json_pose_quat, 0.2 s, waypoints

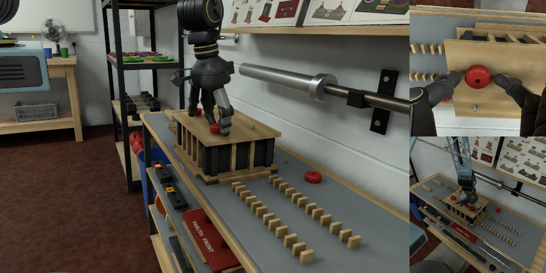R 568 -140 160, 18 -2 -98, 11 99 0, 54, tips 0 -40 176, 30 119 162, 0 37 178, -30 119 162. Camera 180 -799 389, 44 83 -33, 88 -47 1
{"arm": {"position": [0.568, -0.140, 0.160], "rotation": [0.091, 0.053, 0.994, -0.005], "gripper": 0.054, "thumb": [0.000, -0.040, 0.176], "index": [0.030, 0.119, 0.162], "middle": [0.000, 0.037, 0.178], "ring": [-0.030, 0.119, 0.162]}}

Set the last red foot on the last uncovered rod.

{"arm": {"thumb": [0.000, -0.041, 0.176], "index": [0.030, 0.124, 0.158], "middle": [0.000, 0.038, 0.178], "ring": [-0.030, 0.124, 0.157]}}
